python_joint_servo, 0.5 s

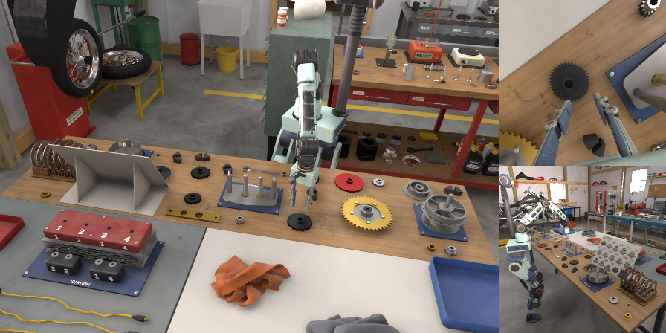R joints -11 45 13 91 -14 46 30, 539 191 62, 0 -1 -100, 0 -100 1, 51. Torso joints 376. Base. Camera 1726 580 1111, -72 -38 -58, -48 87 3
arm.servo_j([-0.198, 0.784, 0.235, 1.589, -0.240, 0.805, 0.531])
arm.gripper.move(0.051)
torso.move(0.376)
base.move(0.000, 0.000, 0.000)

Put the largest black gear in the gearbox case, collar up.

arm.servo_j([-0.223, 0.853, 0.239, 1.366, -0.229, 0.955, 0.512])
